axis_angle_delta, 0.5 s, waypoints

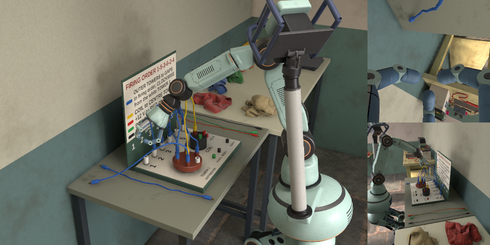R 511 284 244, 46 51 -73, -78 62 -6, 27, tips 0 -22 132, 19 11 132, -19 11 132. Base. Camera -289 1432 1048, 41 -78 -47, -88 -47 0

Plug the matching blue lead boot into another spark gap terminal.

position: 9.1 5.1 -4.1; rotation: -0.65 -0.49 0.57 35.8; gripper: 2.9; thumb: 0.0 0.0 0.0; index: 0.0 0.0 0.0; middle: 0.0 0.0 0.0
base: 0.0 0.0 0.0
